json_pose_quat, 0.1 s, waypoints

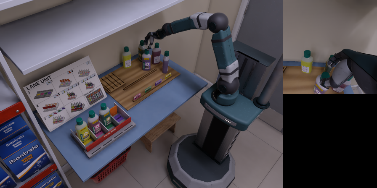R 86 -614 1077, 35 -19 -92, -48 -88 0, 52, tips 15 13 124, 21 80 125, 4 80 126. Base. Camera 1045 350 2022, -47 -50 -72, -73 68 1
{"arm": {"position": [0.086, -0.614, 1.077], "rotation": [0.053, 0.949, -0.240, 0.198], "gripper": 0.052, "thumb": [0.015, 0.013, 0.124], "index": [0.021, 0.080, 0.125], "middle": [0.004, 0.080, 0.126]}, "base": [0.000, 0.000, 0.000]}

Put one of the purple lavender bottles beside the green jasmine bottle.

{"arm": {"position": [0.087, -0.613, 1.067], "rotation": [0.052, 0.949, -0.239, 0.199], "gripper": 0.046, "thumb": [0.015, 0.018, 0.124], "index": [0.021, 0.075, 0.125], "middle": [0.004, 0.074, 0.125]}}
